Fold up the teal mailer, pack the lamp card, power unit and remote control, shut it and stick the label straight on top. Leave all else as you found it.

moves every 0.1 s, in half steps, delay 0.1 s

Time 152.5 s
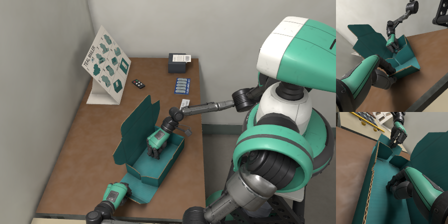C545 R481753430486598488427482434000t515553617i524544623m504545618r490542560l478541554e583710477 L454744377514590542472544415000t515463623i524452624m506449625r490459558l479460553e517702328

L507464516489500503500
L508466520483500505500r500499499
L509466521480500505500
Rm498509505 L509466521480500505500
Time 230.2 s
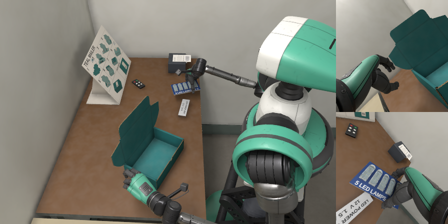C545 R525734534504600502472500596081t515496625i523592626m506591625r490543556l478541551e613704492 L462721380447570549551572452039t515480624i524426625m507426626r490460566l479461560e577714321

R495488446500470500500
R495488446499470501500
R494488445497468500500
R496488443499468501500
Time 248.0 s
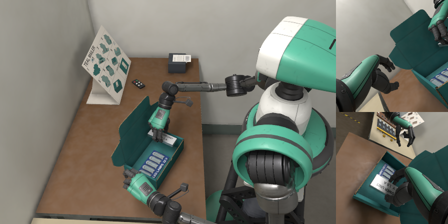C545 R487733441500600500451500413036t515518624i523569625m506569626r490543556l478542551e574700488 L462721380447570549551572452039t515480624i524426625m507426626r490460566l479461560e577714321

R499562501500500500500
R500554500
R500538500
R500528500
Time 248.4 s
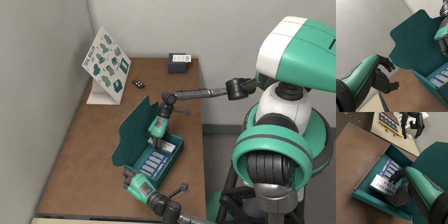C545 R486745441500600500451500413036t515518624i523569625m506569626r490543556l478542551e575702486 L462721380447570549551572452039t515480624i524426625m507426626r490460566l479461560e577714321

R500522500
R500518500
R501512499
hold
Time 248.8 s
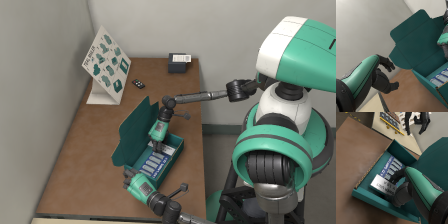C545 R486750441500600500451500413036t515518624i523569625m506569626r490543556l478542551e576703485 L462721380447570549551572452039t515480624i524426625m507426626r490460566l479461560e577714321

hold
hold
R500504500
R500508500
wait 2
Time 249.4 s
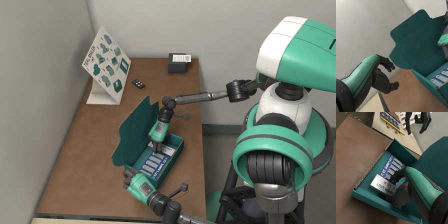C545 R486750441500600500451500413036t515518624i523569625m506569625r490543556l478542551e576703485 L462721380447570549551572452039t515480624i524426625m507426626r490460566l479461560e577714321

hold
R501506501t500514498i500493498m500493498
Rt500501500i500500501m500500501
R501504501t500499500i500501500m500501500
Rt500499500i500502500m500502500
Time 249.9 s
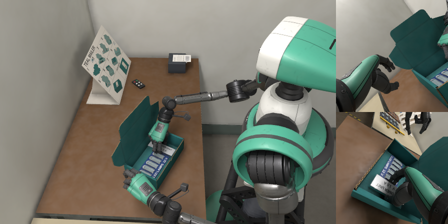C545 R486750441500600500451500413039t515515625i523569626m506569625r490543556l478542551e576703485 L462721380447570549551572452039t515480624i524426625m507426626r490460566l479461560e577714321

R501502501t500499500i500503500m500503500
Rt500498499i500504500m500504500
R501500501t500494499i500513500m500513500r500498504l501498502
R501496501i500514499m501514500r500499503l500499503
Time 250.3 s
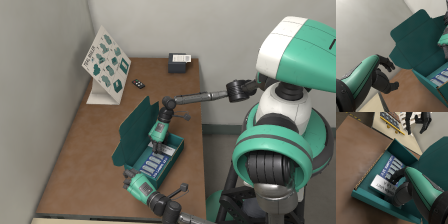C545 R487750441500600500451500413045t515513624i523574626m506573625r490543556l478541551e576703485 L462721380447570549551572452039t515480624i524426625m507426626r490460566l479461560e577714321

R500480500t501494500i500508500m501513500r500498507l501498506
R500460500i501507500m501510500r500500504l500500504
R504434499t501499500i501501500m500502500r500500504l500500502
R510414496t500502500i500499500m500496500r500500502l500500502
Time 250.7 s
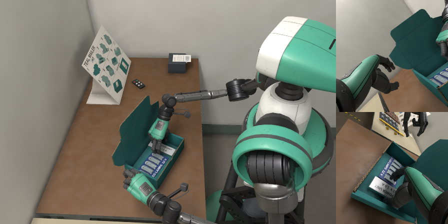C545 R487743441500600500451500413061t515509624i524583625m507586625r490542563l478540557e575702487 L461721380447570549551572452039t515480624i524426625m507426626r490460566l479461560e577714321

R516402493t500503500i500498500r500500502
R517404492t500504500
R511436495m500498500r500499501l501500501
Rr500499501
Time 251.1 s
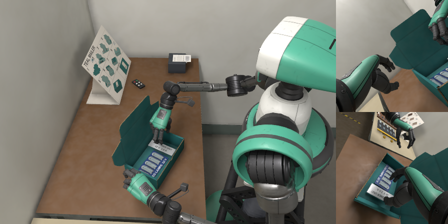C545 R490725440500600500451500413054t516512624i524581625m506582625r490541565l478540558e574698490 L462721380447570549551572452039t515480624i524426625m507426626r490460566l479461560e577714321

R500498500
Rr500499501l500499501
R504500504499500501500
R519500532493512507500
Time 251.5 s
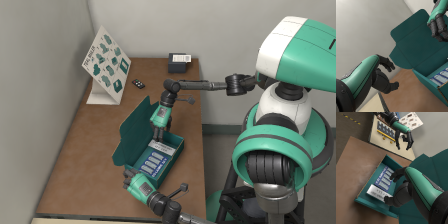C545 R490725440500600500451500413053t516513624i524581625m506581625r490540566l478539559e574698490 L461721380447570549551572452039t515480624i524426625m507426626r490460566l479461560e577714321

R537500562488524514500
R546500580486532517500
R549500583484534518500
R548502582484534518500
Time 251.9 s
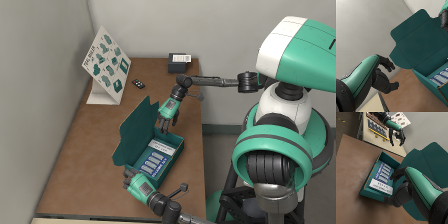C545 R498724454488599491435485425053t516513624i524581625m506581625r490540566l478539560e596699498 L462721380447570549551572452039t515480624i524426625m507426626r490460566l479461560e577714321

R549502580484532518500
R548502579484532518500e620480510
R546504580484532518500
R546504577483532517500
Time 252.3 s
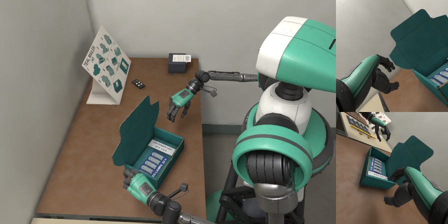C545 R507725469472595485424468444053t516513624i524581625m506581625r490540566l478539560e621695500 L462721380447570549551572452039t515480624i524426625m507426626r490460566l479461560e577714321

R544502574484532518500
R535502569487532518500
R528502561488532517500
R520500553490530518500
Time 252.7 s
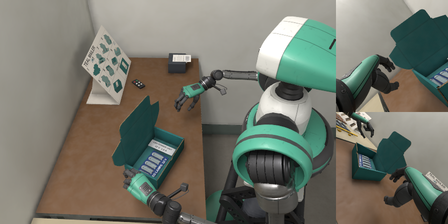C545 R515724483456588484419453465053t516513624i524581625m506581625r490540566l478539560e638693494 L462721380447570549551572452039t515480624i524426625m507426626r490460566l479461560e577714321

R510498545491530520500
R501496538494530520500
R494494531494532520500
R488492522497530520500
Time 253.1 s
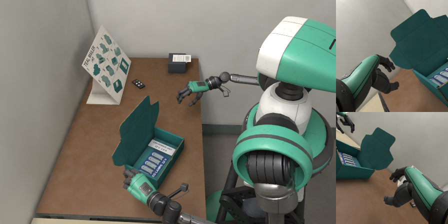C545 R515723491441580490421440485053t516513624i524581625m506581625r490540566l478539560e643697484 L462721380447570549551572452039t515480624i524426625m507426626r490460566l479461560e577714321

R484492518497530520500
R483492517497528520500
R483492514497526520500
R490494510498518513500
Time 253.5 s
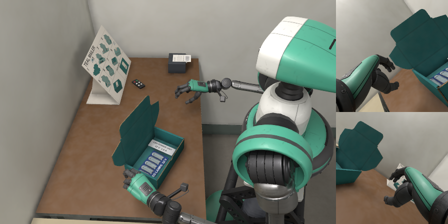C545 R511721495430571501429430501053t516513624i524581625m506581625r490540566l478539560e643703475 L462721380447570549551572452039t515480624i524426625m507426626r490460566l479461560e577714321

hold
hold
hold
B500498502
B500493508
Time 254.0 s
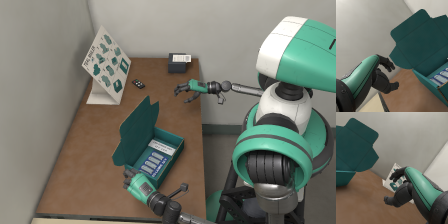C545 R511721496428570503431428504053t516513624i524581625m506581625r490540566l478539560e643704473 L462721380447570549551572452039t515480624i524426625m507426626r490460566l479461560e577714321

B500485516
B500477524
B501469532
B501462540
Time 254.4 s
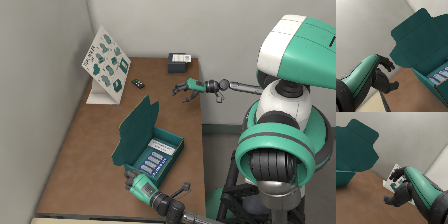C545 R508721498428570500430428500053t516513624i524581625m506581625r490540566l478539560e641704484 L465721380445570546553572455039t515480624i524426625m507426626r490460566l479461560e585714329

B501456547
B502451553
B503447557
B503444560
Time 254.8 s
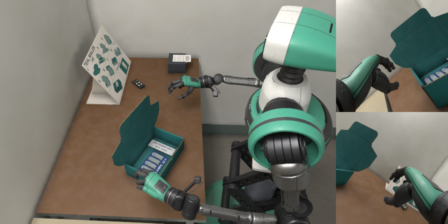C545 R501720503429570490431428491053t516513624i524581625m506581625r490540566l478539560e634704509 L475721380439570538559572463039t515480624i524426625m507426626r490460566l479461560e601714347

B502443562
B502442562
B502443561
B503445559
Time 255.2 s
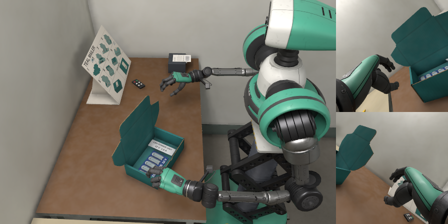C545 R491721509432570478434428479053t516513624i524581625m506581625r490540566l478539560e620704538 L486721383433570527564572474039t515480624i524426625m507426626r490460566l479461560e617714372

B502448555
B502452550
B501458544
B501465538
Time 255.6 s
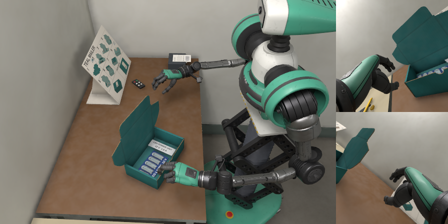C545 R481721512436570467438428469053t516513624i524581625m506581625r490540566l478539560e606704559 L495721388430570516568572484039t515480624i524426625m507426626r490460566l479461560e626714395

B500472530
B501480522
B500488513
hold
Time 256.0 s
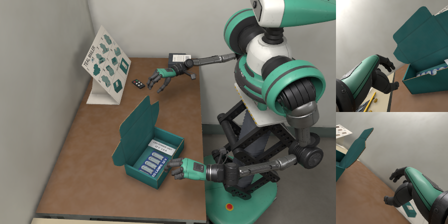C545 R476721513439570462440428464053t516513624i524581625m506581625r490540566l478539560e598704568 L500721390429570510569572489039t515480624i524426625m507426626r490460566l479461560e629714406

hold
hold
hold
hold
